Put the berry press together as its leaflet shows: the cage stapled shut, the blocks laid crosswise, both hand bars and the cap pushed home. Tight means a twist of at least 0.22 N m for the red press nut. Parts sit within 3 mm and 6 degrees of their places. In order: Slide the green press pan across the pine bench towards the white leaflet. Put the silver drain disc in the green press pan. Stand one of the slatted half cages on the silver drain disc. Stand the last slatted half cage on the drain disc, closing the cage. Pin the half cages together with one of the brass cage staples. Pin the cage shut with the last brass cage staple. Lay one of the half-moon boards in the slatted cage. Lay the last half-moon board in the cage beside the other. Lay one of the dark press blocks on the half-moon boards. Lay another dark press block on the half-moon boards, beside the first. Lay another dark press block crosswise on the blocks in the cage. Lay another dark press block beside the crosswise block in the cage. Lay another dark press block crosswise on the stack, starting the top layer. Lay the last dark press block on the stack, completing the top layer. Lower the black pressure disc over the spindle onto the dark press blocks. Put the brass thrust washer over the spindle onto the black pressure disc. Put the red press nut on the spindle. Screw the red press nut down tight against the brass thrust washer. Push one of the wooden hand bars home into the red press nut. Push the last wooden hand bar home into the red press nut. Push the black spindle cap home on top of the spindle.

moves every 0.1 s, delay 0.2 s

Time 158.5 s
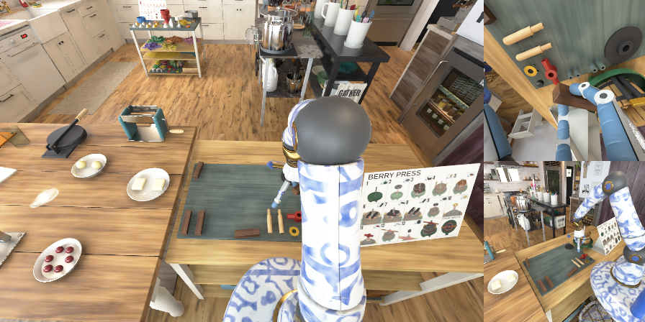C548 R557661356522597495579485559087t500383622i518508647m483508647e531547299

R546492519500517497500
R543492518500515498500
R539492516500513498500
R535493514501510497500
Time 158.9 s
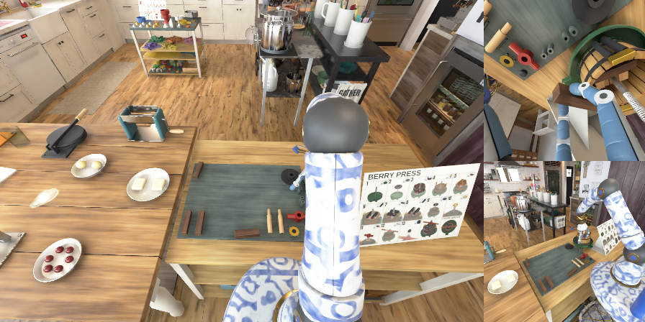C548 R579657365523596488592482536087t500383622i518508647m483508647e538553309

R527496509501498498500
R521498504500485499500
R516500501500477499500
R513501500501473499500
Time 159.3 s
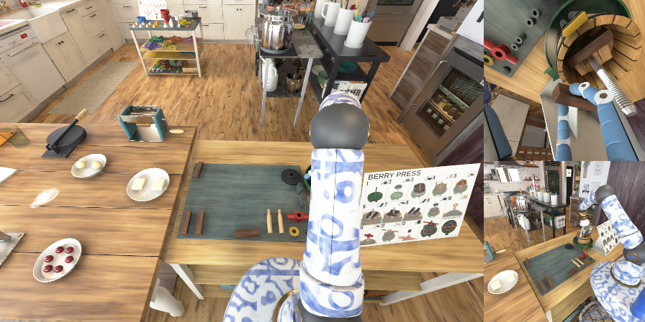C548 R594654370524596485595480525087t500383622i518508647m483508647e544559315

R511501500501472499500
R511502501500472500500
R511503502500472500500
R510505502501473500500
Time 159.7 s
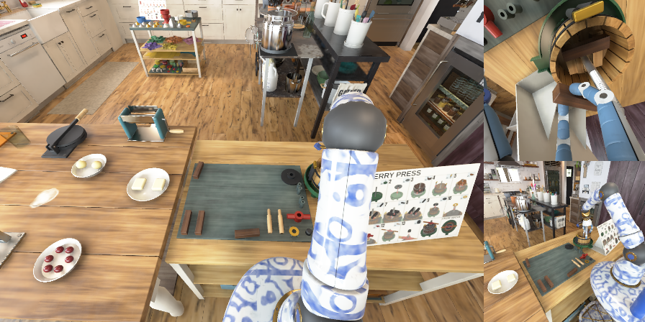C548 R600655371529596496578479559087t500383622i518508647m483508647e548556311

R509507502501473500500
R509508503500473500500
R507509503500478500500
R504509503500483500500
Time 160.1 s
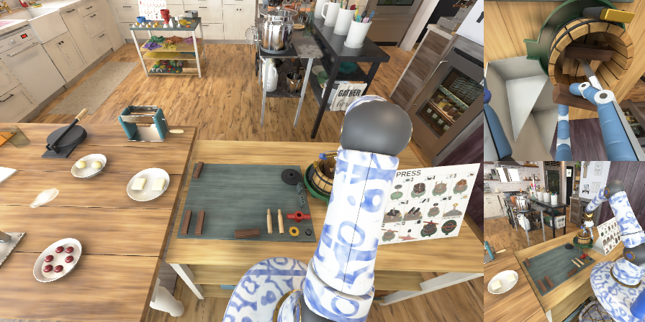C548 R605657373528596508546479586087t500383622i518508647m483508647e554554308

R502507502500488500500
R502504501501493500500
R502502500501496500500
R500501500
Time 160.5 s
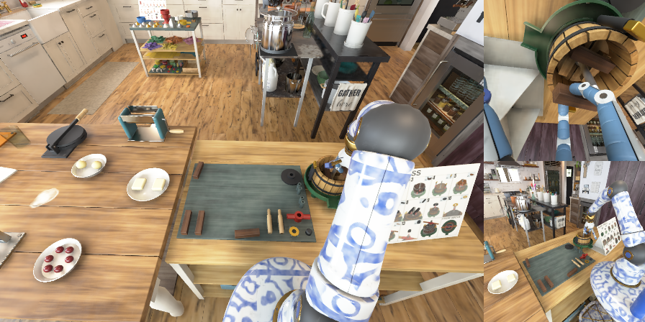C548 R607661374524596515521480596087t500383622i518508647m483508647e559554306

R500501500
hold
hold
hold
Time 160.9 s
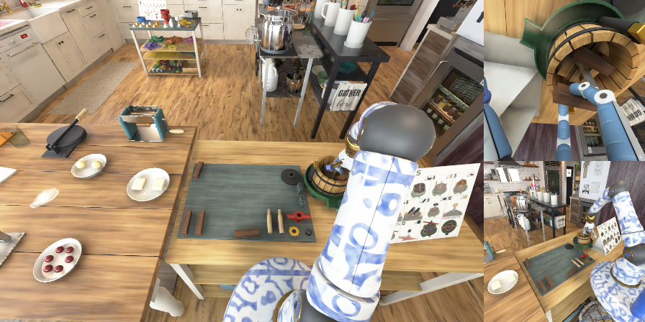C548 R607662374524596516517479596087t500383622i518508647m483508647e560554306

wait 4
R501501503500496500500
R502504505499493500500
R502514504499494501500
R501525503500496501500
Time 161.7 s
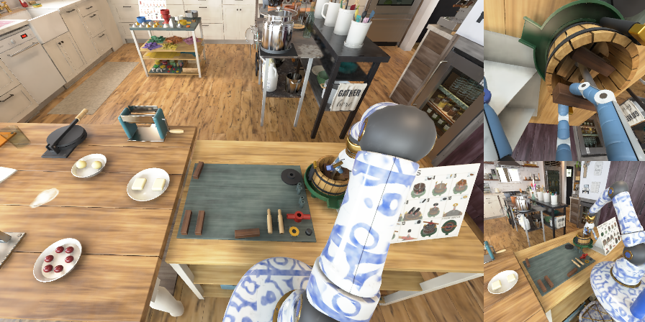C548 R608662375523596517513480597087t500383622i518508647m483508647e561555306

R501527501
R500521500
R499511499
hold
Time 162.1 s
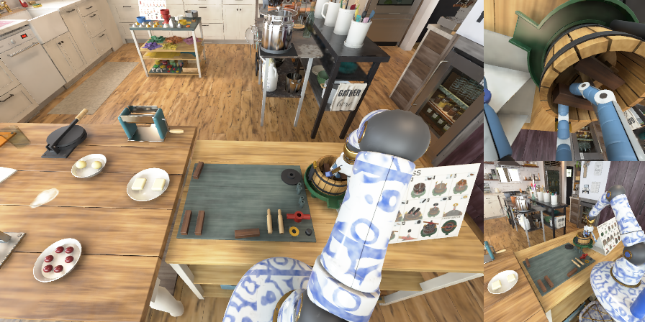C548 R608672376521596517509480598087t500383622i518508647m483508647e564559310

R500500500
hold
Ri506504500m496502500
Ri510506500m493504500
Ri509505499m490506500
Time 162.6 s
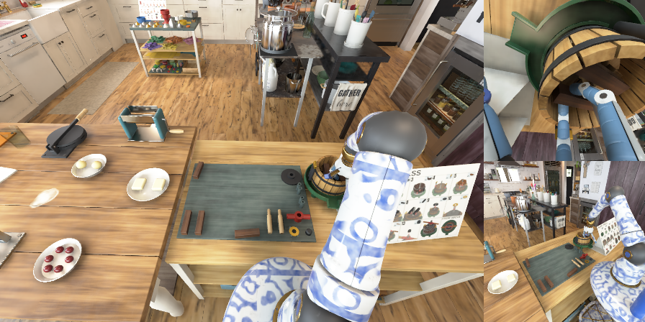C548 R608674376521596518509480598087t500383622i518508647m483508647e565561311

Ri506503500m490505500
Ri499499501
Ri496498501m496500502
Ri493496501m500496503
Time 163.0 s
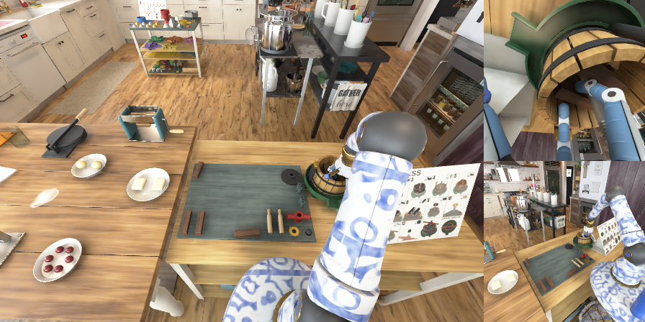C548 R608674376522596518509480598099t500383622i527513647m477512646e565561311

Ri496498500m506492502
Ri499499500m506491501
R500500499500500500500m509491498
Rm503499498
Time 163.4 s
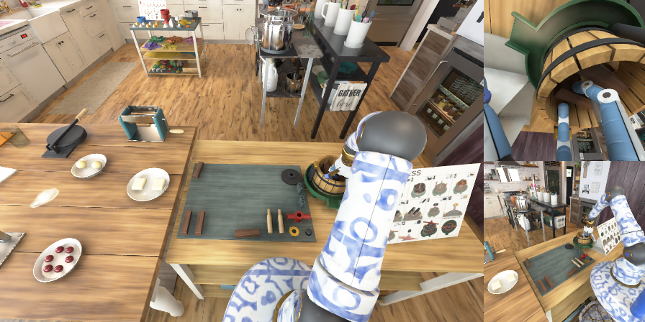C548 R608674376522596518509480598095t500383622i522510648m477510649e565561311

Ri501501499m499505498
Ri500502499m496510499
Rm496507500
R500498501m498502500
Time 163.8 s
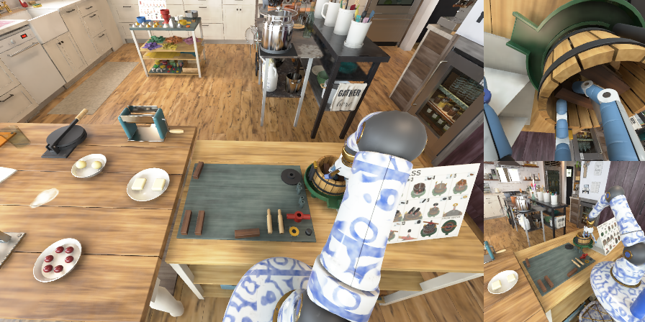C548 R608674376522596518509480598091t500383622i523510648m483505647e565561311

R500494501
R500488500i501501500
R500481499m501500500
R500478500
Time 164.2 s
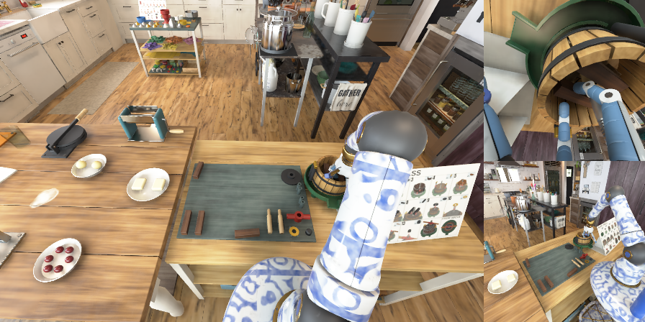C548 R608673376522596518509480598095t500383622i522512647m479511647e564560311

R500479500i500501499
R500484500
R500489500
R501493500
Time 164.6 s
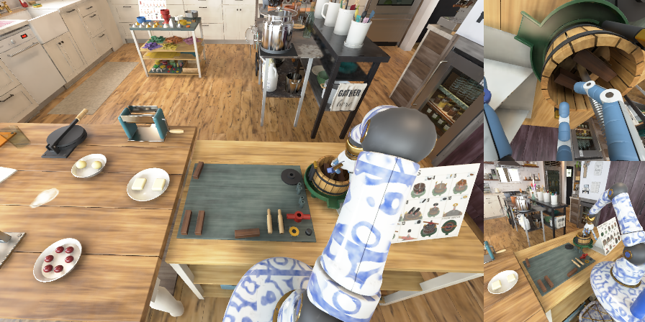C548 R608664376522596518509480598095t500383622i523513647m480511647e563556307

R501496500
R500498500
hold
hold
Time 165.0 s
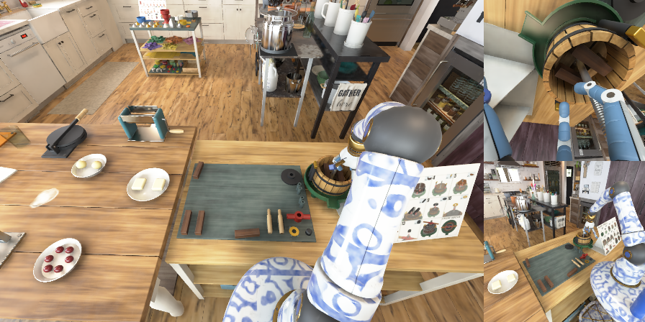C548 R608661376522596518509480598095t500383622i523513646m480511647e563555306

hold
R498495497500506500500
R495491494500513500500
R492488492500522500500
R491488492500529500500
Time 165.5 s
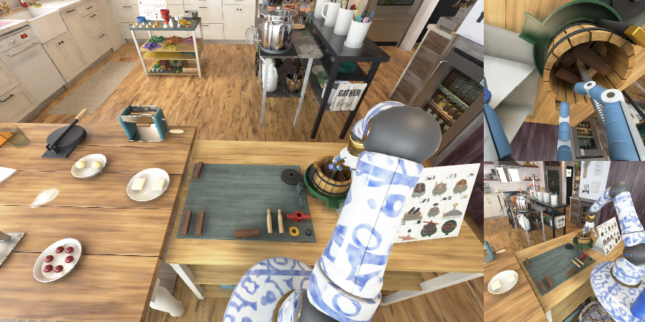C548 R608660376522596517512480597095t500383622i523513646m480511647e562554305

R489490494499531500500
R488492496499532500500
R488494498499532499500
R487496498499532499500
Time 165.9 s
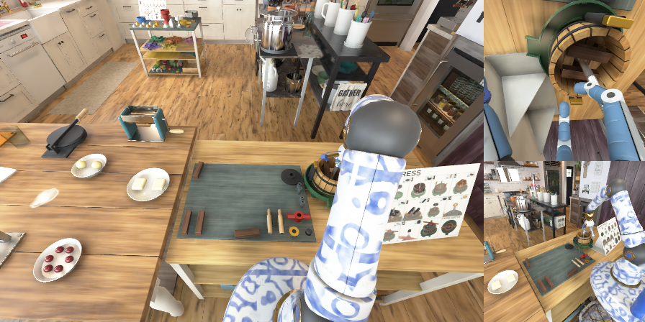C548 R604655372527596507549480585095t500383622i523513646m480511647e553553307

R486498499500532500500
R484499501500530500500
R475502504500522501500
R463505507500511503500
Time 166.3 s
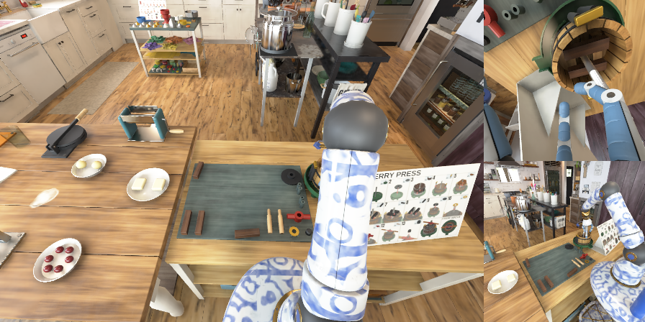C548 R598653371528596493584480551095t500383622i523513646m480511647e546556311

R452508508500499505500
R446510509501491506500
R443511510502487507500
R443511510502486506500
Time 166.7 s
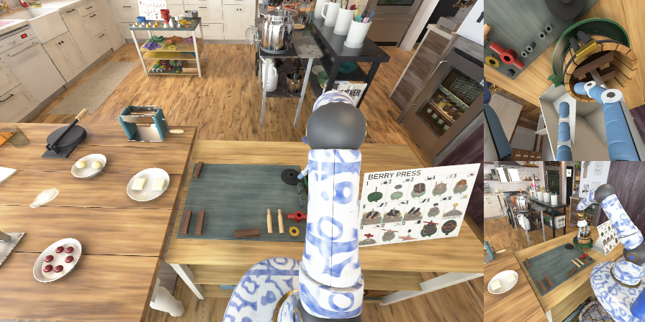C548 R583655373522597488592483535095t500383622i523513646m480511647e540558314

R443511510502487506500
R443511510502487506500
R443512510503486506500
R443512510503486506500
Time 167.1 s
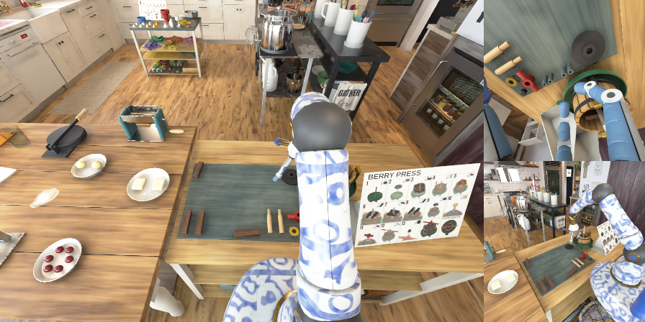C548 R557660378515599495585490552095t500383622i523513646m480511647e534557313

R443511510503487505500
R444511510504487505500
R443511510504486505500
R443511510504486505500
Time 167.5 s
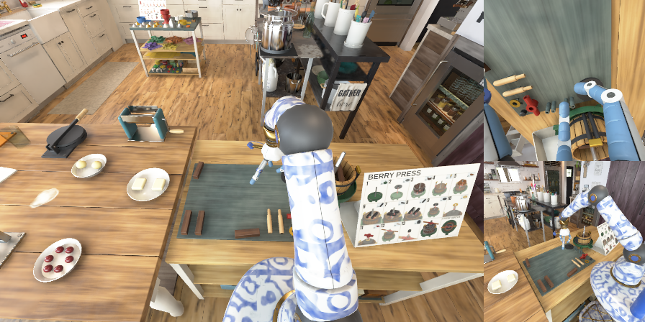C548 R531665383508600501573494568095t500383622i523513646m480511647e527559314

R443511510505487505500
R443512510505487505500
R443512510505486504500
R443511510505486504500
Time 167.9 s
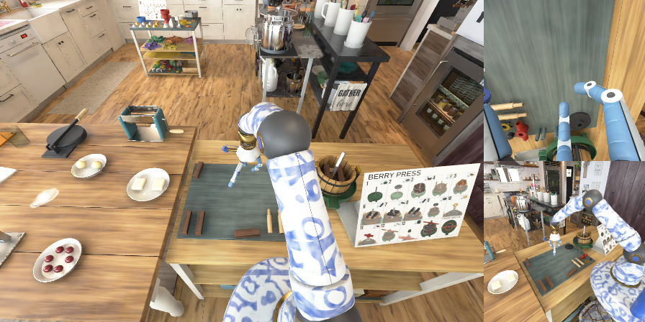C548 R506670388501600508558493581095t500383622i523513646m480511647e520564316

R444511510506487504500
R444512510506487503500
R443512510506487503500
R445511510506487503500
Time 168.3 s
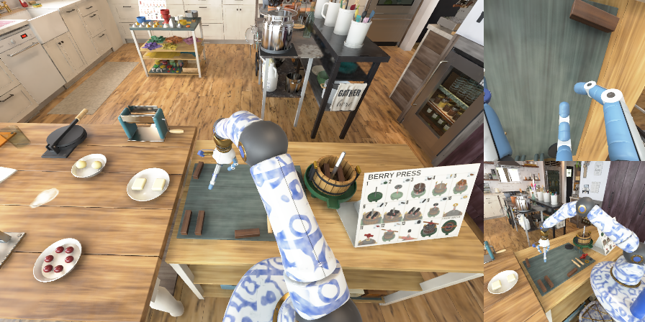C548 R480676393493599514540490591095t500383622i523513646m480511647e511572319

R455509508506489503500
R466507506505492502500
R477504505504494501500
R485503504503496501500
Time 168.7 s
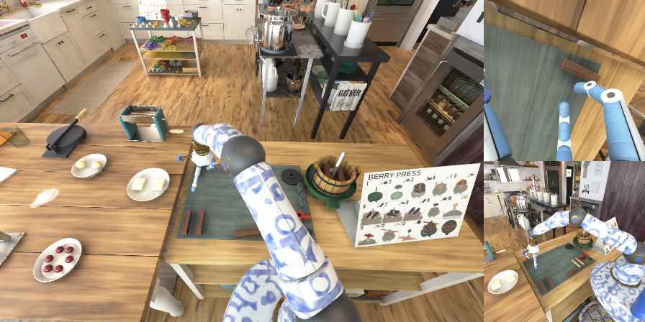C548 R457681397487597519523484596095t500383622i523513646m480511647e502584321

R492502502
R496500501
hold
R500500500
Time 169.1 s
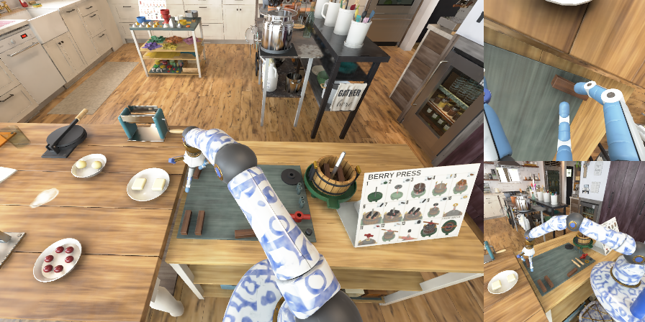C548 R449682399484596522517480597095t500383622i523513646m480511647e498589322

hold
hold
Ri503502500m494504500
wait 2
Rm497501500
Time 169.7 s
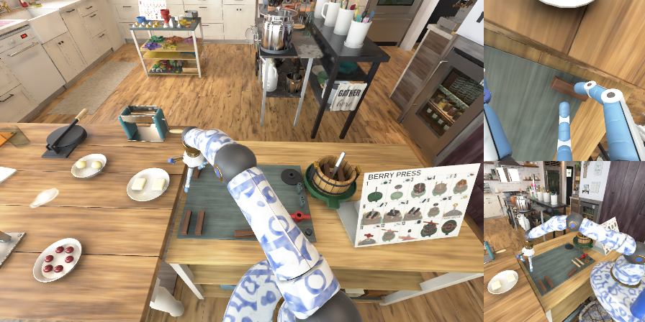C548 R448682399484596522517480597096t500383622i523514646m479512647e498589322

hold
hold
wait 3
R500506500
R500512500
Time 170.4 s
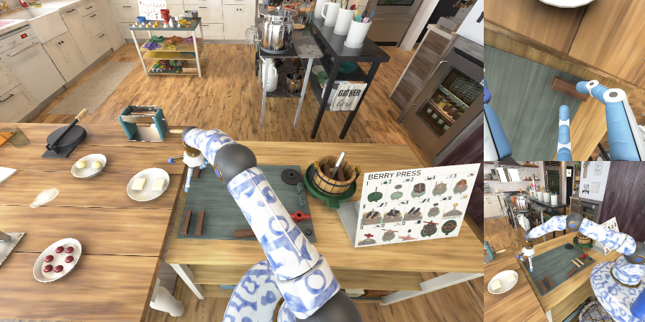C548 R449682399484596522517480597102t500383622i526515646m474515647e498589322

R500519500500500501500
R500522500501500501500
R500520500
R500513500
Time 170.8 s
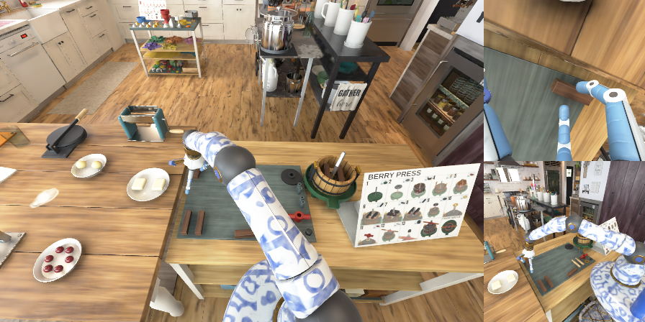C548 R448687399484596522517480597102t500383622i526515646m474515647e498592323

R500507500
hold
hold
hold
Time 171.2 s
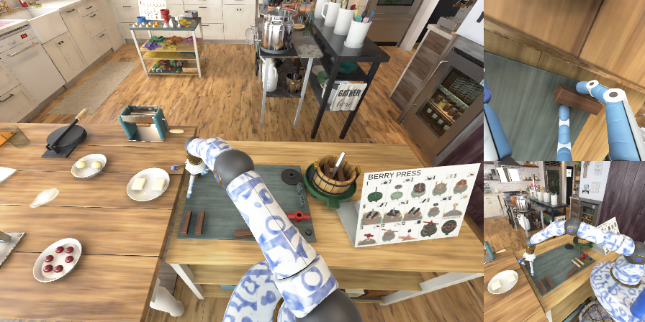C548 R448694399483596523517480596102t500383622i526515646m474515647e497596323

hold
Ri491494500m508496500
Rm510495501
Ri491495500m510495500
Ri495497500
Ri493497500m508495498
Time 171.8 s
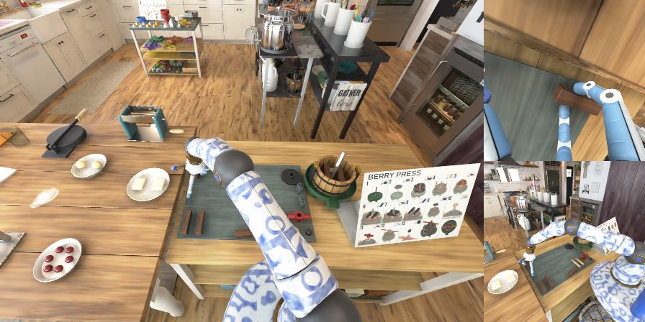C548 R448694399483596523517480596094t500383622i520511647m479512647e497596323

Ri489496498m511494496
Ri486496496m514493495
Ri484497494m516494493
Ri483499493m518496492
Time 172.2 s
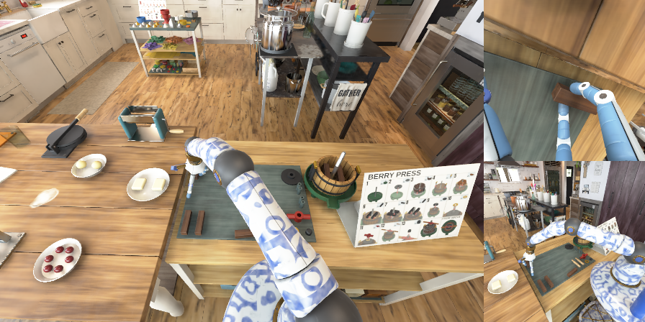C548 R448694399483596523517480596088t500383622i518508649m482508648e497596323

Ri482501493m519498492
hold
hold
R500491500
R503482500500501500500
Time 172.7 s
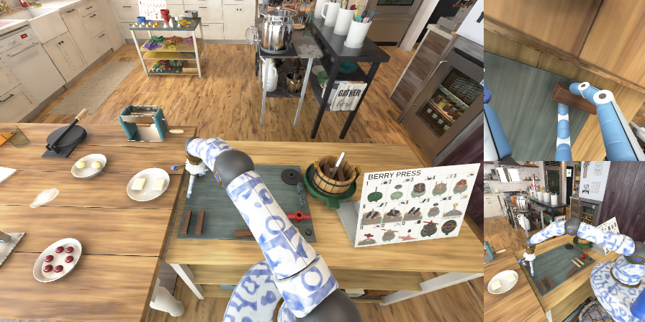C548 R448694399483596523517480596088t500383622i518508648m483508648e497596323

R516476499499505500500
R531475500498510500500
R542476499497513500500
R547478499497514499500
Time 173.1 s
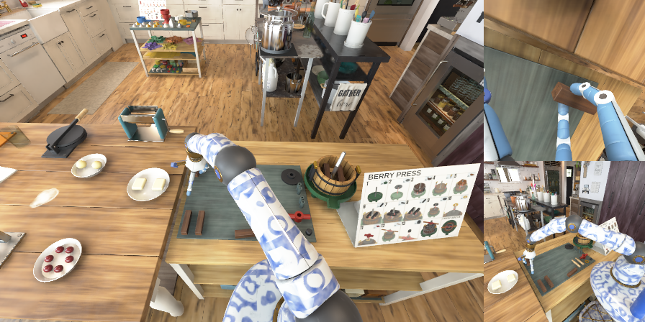C548 R451687399484596523520480596088t500383622i518509648m483508648e499590322

R549480499497515499500
R549480499497516499500
R549480499497515499500
R549480499497515499500
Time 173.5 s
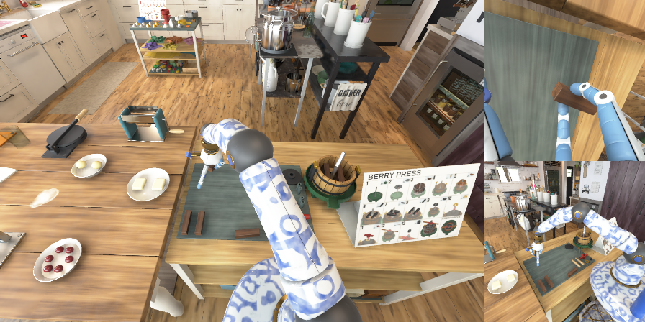C548 R471678398489597523540483590088t500383622i518509648m483508648e507576320

R550480499498515498500
R549480499498515498500e519483493
R549480499498516499500
R549480499499516499500
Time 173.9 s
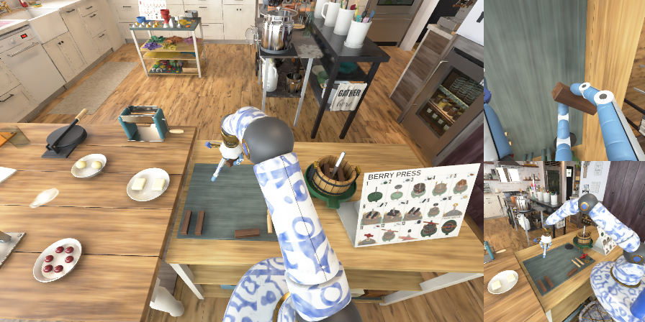C548 R493669397495598521560486579088t500383622i518509648m483508648e515566316

R548480499499515499500
R549480499499515498500
R549481499499515498500
R549481499500515499500
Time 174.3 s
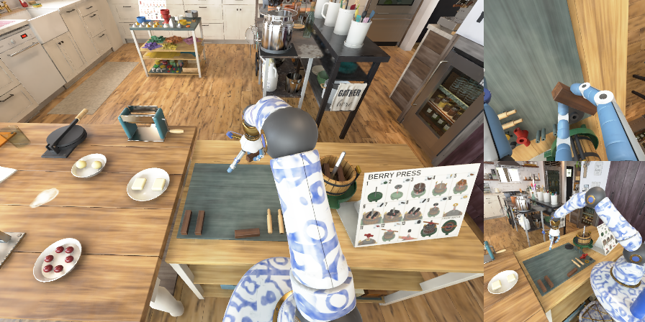C548 R515660397501598520577486563088t500383622i518509648m483508648e523560313

R549481499500516499500
R549480499500516498500
R548480499501515498500
R548480499501515498500
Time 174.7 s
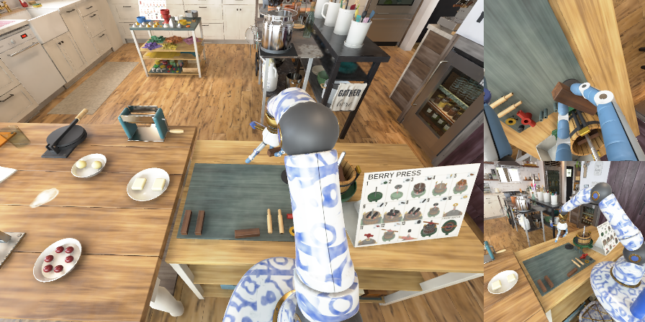C548 R537652396507598519589485543088t500383622i518510648m483508648e529556310

R549480499501515498500
R549481499501515498500
R549481499501515498500
R549481500502515498500
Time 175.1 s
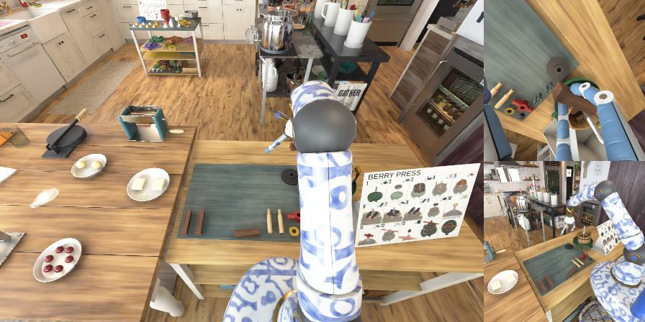C548 R559643395514597518596483521088t500383622i518510648m483508648e534554309

R549481499502515498500
R547486499502515498500
R539506499502512499500
R528528500502508499500
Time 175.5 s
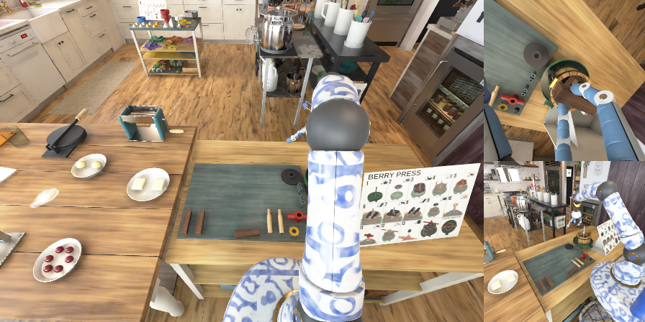C548 R581634395520597516598480497088t500383622i518510648m483508648e540555310

R514543500501504499500
R503549499
R499543499
R499532499501500499500
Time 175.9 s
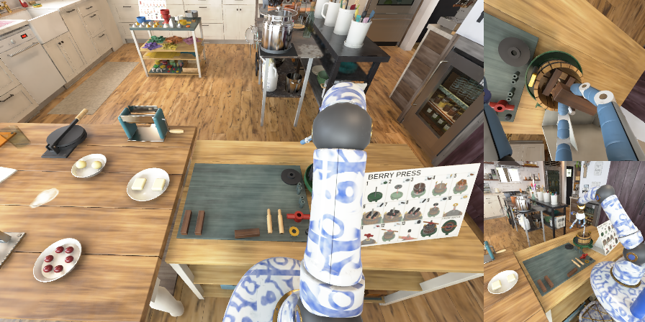C548 R594644395523596515597480484088t500383622i518510648m483508648e544560315

R499521500
R499514500
R500508500
R500504500
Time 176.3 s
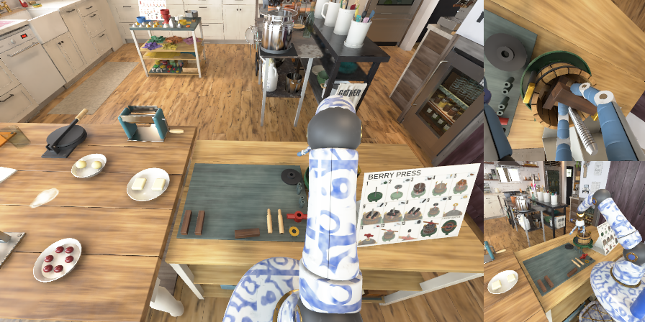C548 R594659394524596516596479483088t500383622i518510648m483508648e544564319

hold
hold
R500500499
hold
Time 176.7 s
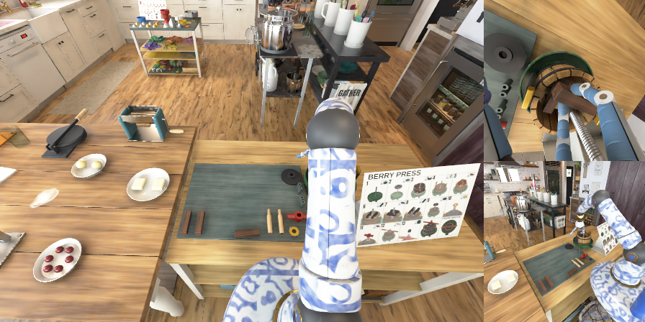C548 R594662394524596516596479483088t500383622i518510648m483508648e544565320

hold
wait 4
R502501499
R505504498
R505510498500499501500
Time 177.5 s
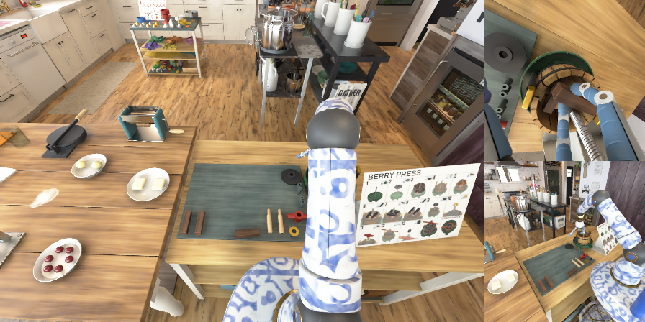C548 R594662394524596516596479484088t500383622i518510648m483508648e544565320

R504515499
R503514499
R501509499
R500505500
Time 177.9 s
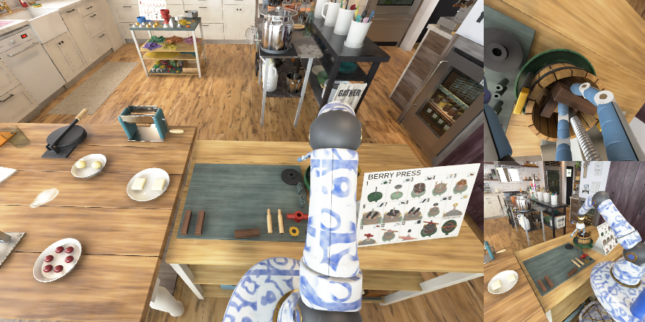C548 R595667393523596516597480484088t500383622i518510648m483508648e546567321

hold
hold
hold
Ri504503498m494503500
Ri507505498m490506500
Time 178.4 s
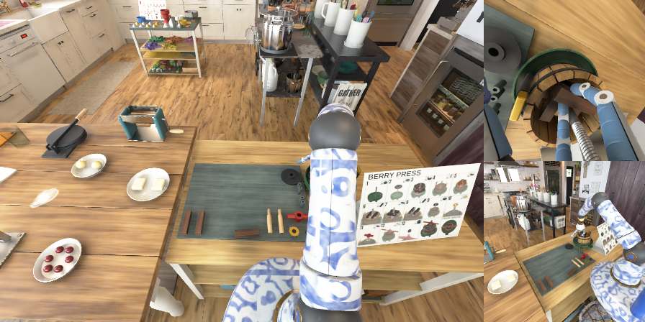C548 R596669394523596516597480484088t500383622i518510648m483508648e547568322

Ri507506498m491505499
Ri504503499m493504500
Ri499499500m500501500
Ri496497500m503499500
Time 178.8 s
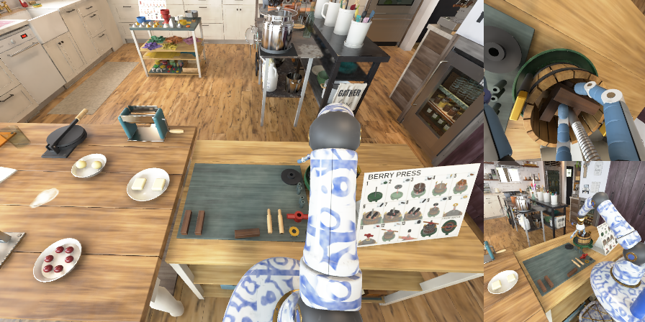C548 R596669394523596516597480484099t500383622i524515646m475512647e547568322

Rm508498501
Rm509498500
Rm504499500
Rm501500499
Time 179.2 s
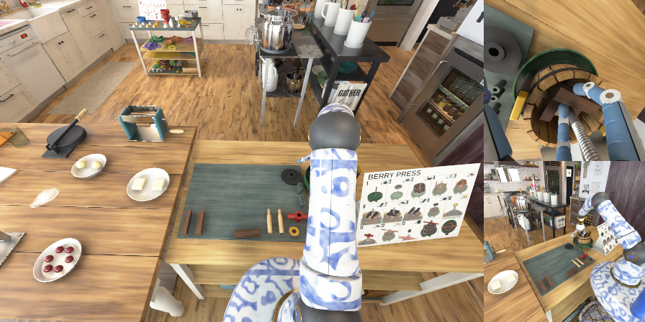C548 R596669394523596516597480484095t500383622i521512646m478511648e547568322

Rm497501499
Rm495502499
R500498500m493503499
R500493500m498501501
R500487500m501500501
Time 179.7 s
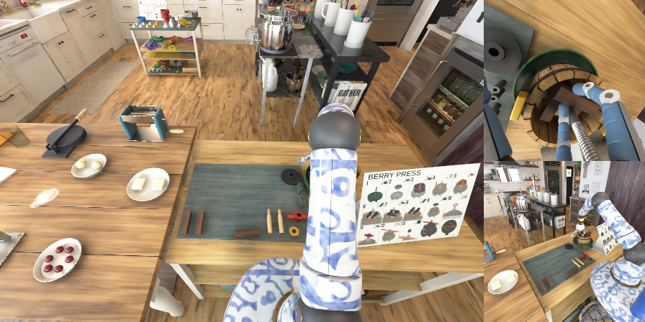C548 R596669394523596516597480484094t500383622i520512646m478511647e547568322

R500481500
R500479500
R500487499
Rm501500500
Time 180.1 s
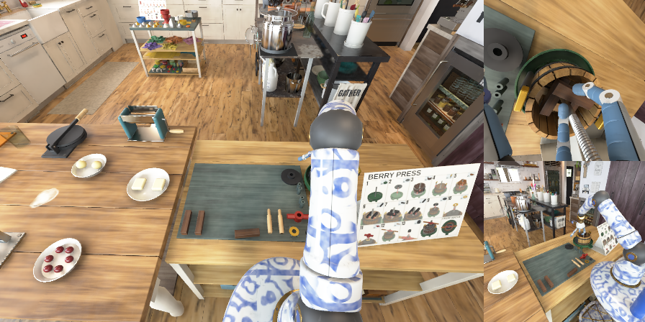C548 R596663394523596516597480484095t500383622i520512646m476512647e546565320

hold
hold
R497489498
R491481494499499500500
